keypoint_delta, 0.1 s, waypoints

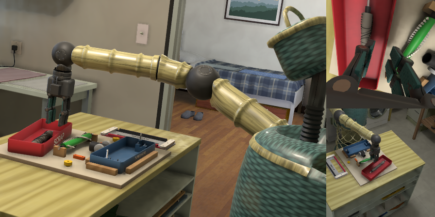R -321 463 1725, -5 100 1, 97 5 -26, 34. Camera 575, 3 22 98, 99 -11 0

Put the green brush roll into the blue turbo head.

R557496512511502501508498492
